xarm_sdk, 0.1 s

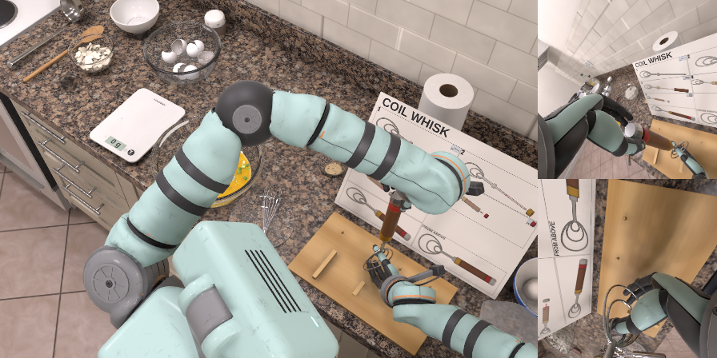R 452 3 83, 56 82 -11, -6 -9 -99, 42, tips 15 14 105, 19 72 106, 4 64 107. L 448 -9 334, 0 -1 -100, -57 -82 0, 34, tips 13 -16 105, 18 -63 106, 3 -62 105. Base. Camera -136 -192 1197, 45 37 -81, 61 -79 -2
right.set_servo_cartesian([451.6, 3.2, 83.0, -96.5, 0.0, -34.2])
right.set_gripper_position(438)
right.move_thumb(14.8, 13.9, 105.1)
right.move_index(18.9, 72.1, 106.0)
right.move_middle(3.6, 63.9, 107.2)
left.set_servo_cartesian([448.3, -8.6, 334.0, 179.8, -0.5, -34.6])
left.set_gripper_position(363)
left.move_thumb(12.6, -15.6, 104.8)
left.move_index(17.8, -62.9, 105.7)
left.move_middle(3.2, -62.4, 105.5)
base.move(0.0, 0.0, 0.0)

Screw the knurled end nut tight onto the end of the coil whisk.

right.set_servo_cartesian([451.5, 4.8, 83.4, -96.6, -0.1, -34.2])
right.set_gripper_position(281)
right.move_thumb(15.0, 30.7, 102.8)
right.move_index(18.0, 61.0, 105.8)
right.move_middle(4.1, 54.9, 105.4)
left.set_servo_cartesian([448.0, -7.0, 334.4, 179.9, -0.3, -34.9])
left.set_gripper_position(369)
left.move_thumb(12.7, -14.9, 104.8)
left.move_index(17.7, -63.5, 105.6)
left.move_middle(3.2, -62.5, 105.4)
base.move(0.1, 0.0, 0.0)
